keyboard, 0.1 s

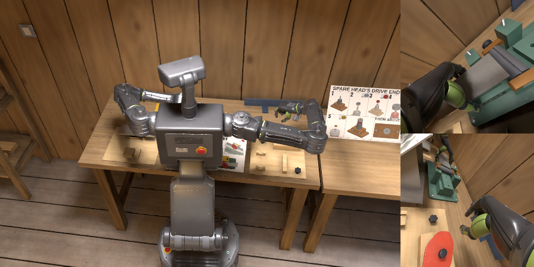R 382 1334 1392, -19 96 18, -71 -26 66, 14, tips 15 26 124, 15 67 125, 6 43 74, -10 40 66, -21 39 59. L -119 1410 1512, -3 100 0, -18 -1 -98, 89, tips 15 5 124, 21 -98 125, 4 -99 125, -13 -100 122, -28 -100 105. Base. Camera 1501, -2 72 70, 100 3 0

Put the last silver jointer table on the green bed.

L> r5 little 0 0 1
